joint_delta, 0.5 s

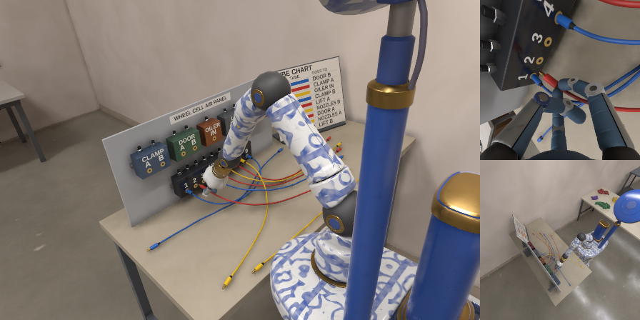R joints 0 36 -2 113 165 7 15, 638 -11 83, 62 0 -79, -79 1 -62, 15, tips 0 28 102, 9 0 143, -9 1 143. Torso joints 577. Base. Camera -231 572 814, 65 -57 -51, -70 -71 -9

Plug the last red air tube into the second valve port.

R487552498394503387544485t500500499i486499492m514498492 B500500500
